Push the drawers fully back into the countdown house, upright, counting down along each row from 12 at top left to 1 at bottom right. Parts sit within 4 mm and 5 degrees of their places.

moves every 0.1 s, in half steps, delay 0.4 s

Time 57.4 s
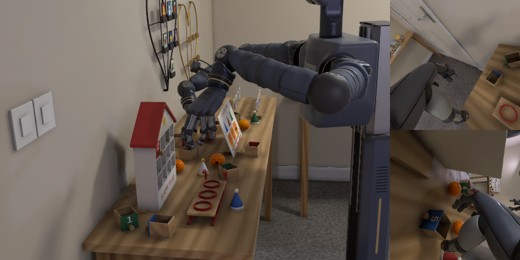C517 R490649710463582456576500435072t515503624i524590626m507591625r490541566l479539560e552580778 L501601561500600500565500576072t515497624i524410625m507410625r490460566l479461559e573565522

R502530499t500505500m500495500
R500518500i500495500m500495500
R500508500t500504500i500495500m500495500
R500502500t500504500i500495500m500495500
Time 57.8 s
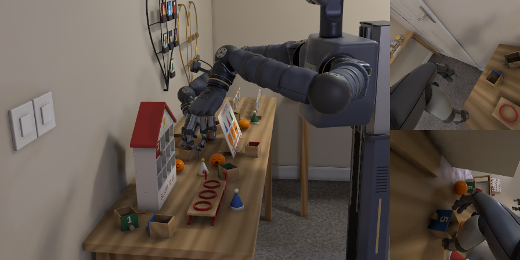C517 R490656711463582456576500435062t515508624i524586626m507586625r490541566l479539560e551582777 L501601561500600500565500576072t515497624i524410625m507410625r490460566l479461559e573565522

Rt500504500i500495500m500495500
Rt500504500i500495500m500495500
Rt499500500i500499500m500499500
Rt500507499i500498499m500497499r500500499l500500499
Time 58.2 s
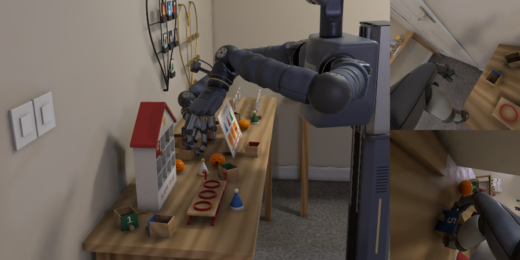C517 R490660710463582456576500435051t515513624i524580626m507579625r490541566l479539560e550585777 L501601561500600500565500576072t515497624i524410625m507410625r490460566l479461559e573565522

Rt501514498i499495499m499495498r500500497l501500497
Rt501519497i499492499m499492498
R500496500r500500497
R501482498t501518497i499490499m500490498r500500497l501500497
R502460491500502500500r500500497
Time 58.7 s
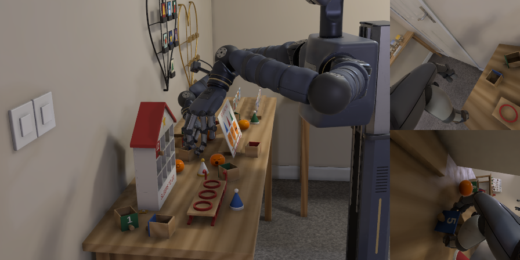C517 R490660710463582456576500435048t515514624i524577625m507577626r490540566l478539560e550585777 L501601561500600500565500576072t515497624i524410625m507410625r490460566l479461559e573565522

R503432481500512500500r500500497
R506412469499520502500r500500497l500500498e527464522
R511406456497526503500e526464520
R512410445497528503500r500501497l500500498e521466515
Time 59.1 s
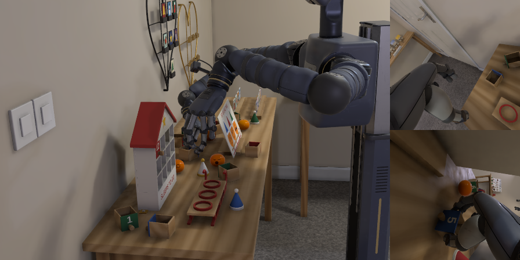C517 R490658710463582456576500435045t515516624i523576625m506576625r490540563l479539557e550584777 L501601561500600500565500576072t515497624i524410625m507410625r490460566l479461559e573565522

R511418435499530502500
R513430426499530502500
R514444415497532503500r499501499l500501499
R515458411497532503500e470464481
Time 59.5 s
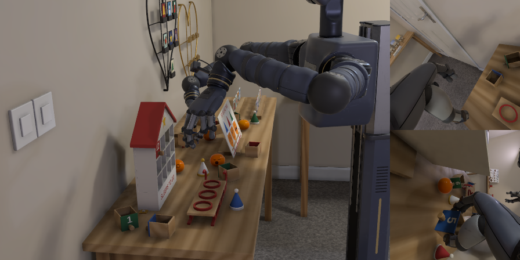C517 R491641704456581461567500425045t515516624i523576626m506576625r491540559l479539554e555577781 L501601561500600500565500576072t515497624i524410625m507410625r490460566l479461559e573565522

R512474418496528501500e458456470
R511488426498526501500r500501499l500501499e455454465
R511498435499522502500e453468459
R510504437499520502500e454492463
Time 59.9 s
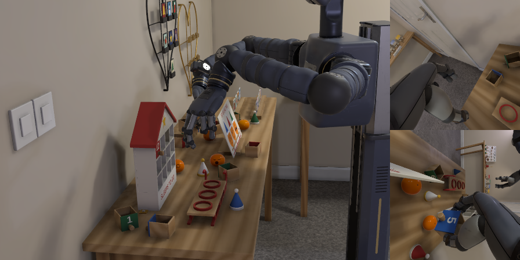C517 R493626688446579472548501412045t515516624i523576626m506576625r490541557l479540552e555571781 L501601561500600500565500576072t515497624i524410625m507410625r490460566l479461559e573565522

R509512435499522502500e449532458
R507518428499528502500e440564448
R501522421499532504500 Le500498500
R498528418497536505500
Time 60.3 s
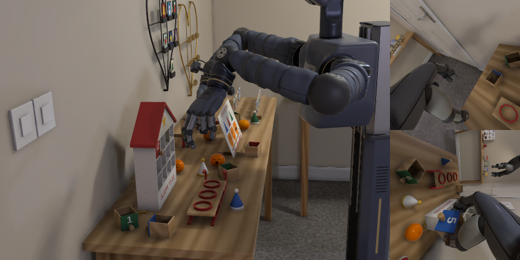C517 R496622672440578482530501405045t515516624i523576626m506576625r490542556l478541551e545562773 L501601561500600500565500576072t515497624i524410625m507410625r490460566l479461559e573565522

R494530425499538504500
R484524436500538506500
R478518456499528504500e468530424
R471512477499518504500
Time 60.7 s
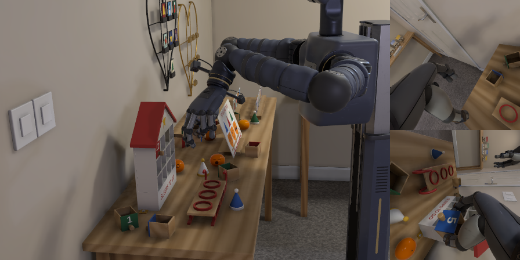C517 R497626657436577493511501401045t515516624i523576626m506576625r490542556l478541551e533572761 L501601561500600500565500576072t515497624i524410625m507410625r490460566l479461559e573564522

R475506492501510502500
hold
hold
hold
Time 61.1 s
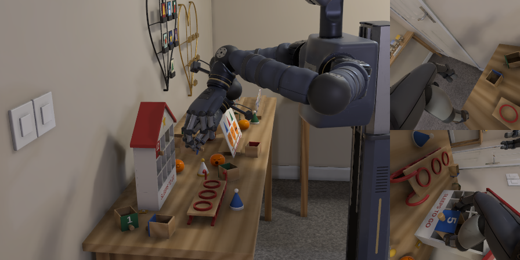C517 R495631644435575508488500401045t515516624i523576626m506576625r490542556l478541551e522584742 L501601561500600500565500576072t515497624i524410625m507410625r490460566l479461559e573565522

R492500502499498502500
R485502504499496504500
R481506505501498502500
R478508504499500498500
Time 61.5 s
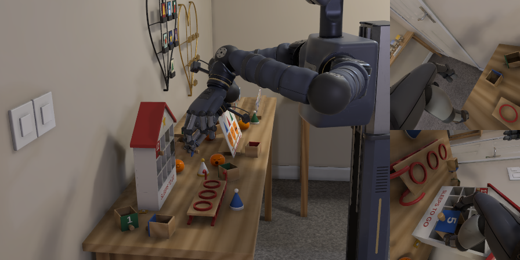C517 R491632642434575512482500402045t515516624i523576626m506576625r490542556l478541551e521585739 L501601561500600500565500576072t515497624i524410625m507410625r490460566l479461559e573565522

R476502504500500492500
R474492505498500486500
R472490506496500485500
R476492504497500488500
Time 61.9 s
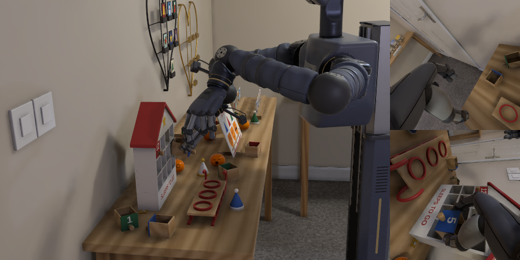C517 R488633643433574511483500401045t515516624i523576626m506576625r490542556l478541551e522585741 L501601561500600500565500576072t515497624i524410625m507410625r490460566l479461559e573565522

R487494504498500494500
hold
hold
hold
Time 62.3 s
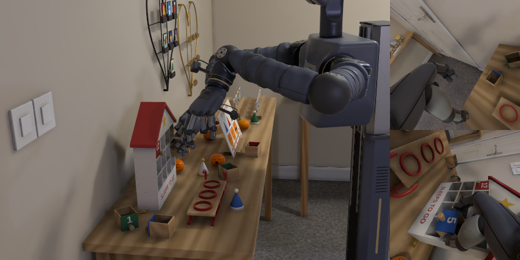C517 R483632644440579510483500401045t515516624i523576626m506576625r490542556l478541551e522582742 L501601561500600500565500576072t515497624i524410625m507410625r490460566l479461559e573565522

R500500500t500509499i500496499m500495499
Rt499500500i500499500m500499500
R500500500t500498500i500502500m500502500
Rt500498500i500503500m500503500
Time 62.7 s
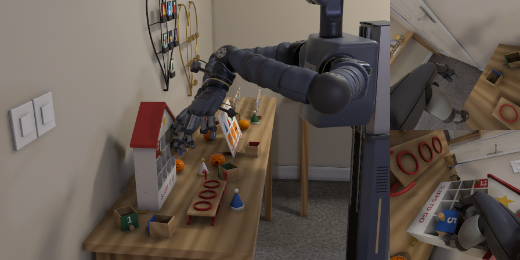C517 R481631644442581509483499401045t515516624i523576626m506576625r490542556l478541551e522581742 L501601561500600500565500576072t515497624i524410625m507410625r490460566l479461559e573565522

R504500499t500497500i500504500m500504500
R510500499t500493500i500508500m500508500r500499502l500499501
R528500496501500502500t500490500i500511500m500512500r500497503l501497503
R545502496502500506500r500499506l500498505e500506500
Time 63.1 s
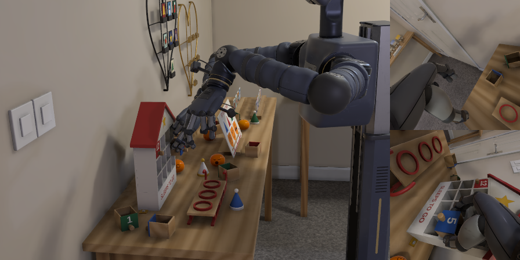C517 R481631644442581509483499401049t515513624i524577626m506577626r490542556l478541551e522581742 L501601561500600500565500576072t515497624i524410625m507410625r490460566l479461559e573565522

R547502504503500510500t500496500r500499504e502510501
R540504516503500512500m500501500r500500503l501500503e508514512
R523506531503500512500r500500502l501500502e513510525
R505508540503500510500r500500502e517506533
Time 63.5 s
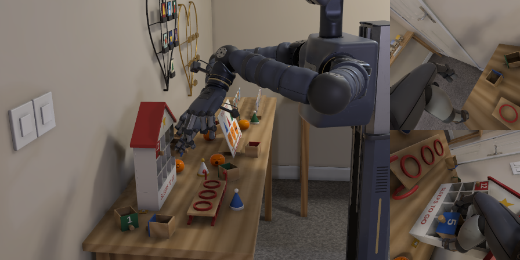C517 R485632644441580510483499401066t515506624i524587626m507587626r490540558l479539553e522582742 L501601561500600500565500576072t515497624i524410625m507410625r490460566l479461559e573565522

R485506535502500506500r500500502l500500502e515498533
R467502524501500504500r500500502e510494520
R456496514r500500502e505492509
R459496509r500500502l500500501e502490506
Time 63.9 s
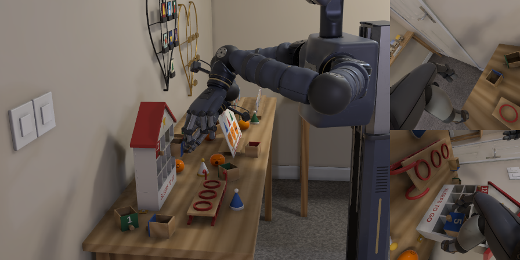C517 R492632648434574511483500401072t515503624i524590625m507590626r490540563l479539557e523584745 L501601561500600500565500576072t515497624i524410625m507410625r490460566l479461559e573565522

R469498507e501494502
R481500505e501498502
R490500503e499498498
Rm499500500e500500500
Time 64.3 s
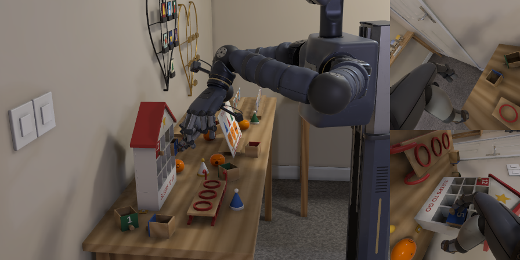C517 R485632653432573512483500401072t515503624i524590625m507590626r490540565l479539559e526583750 L501601561500600500565500576072t515497624i524410625m507410625r490460566l479461559e573565522

hold
hold
R520498499
R543498498500504500500m498501500
